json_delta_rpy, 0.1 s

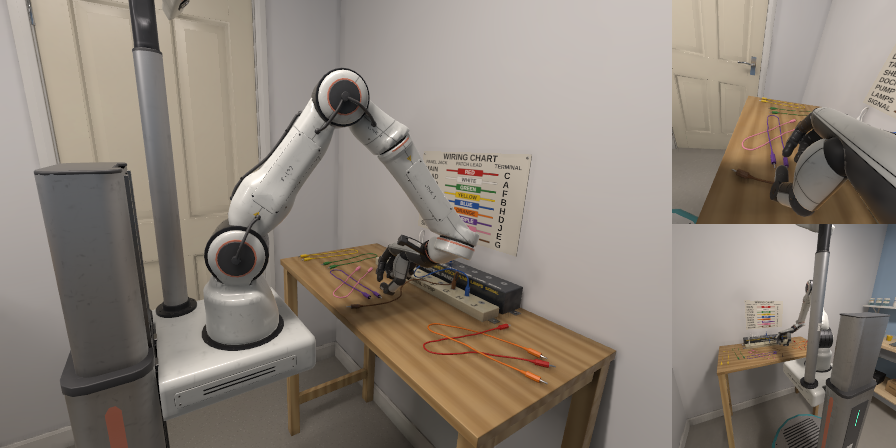R 478 61 67, -30 35 -88, 39 89 23, 7, tips 25 46 155, 26 87 157, 9 62 105, -14 57 94, -31 55 85. Base. Camera -81 -642 472, 48 84 -24, 87 -50 1

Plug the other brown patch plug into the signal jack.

{"arm": {"position": {"x": -13.1, "y": 3.1, "z": -9.8}, "rotation": {"roll": -0.9, "pitch": 4.4, "yaw": 1.0}}}
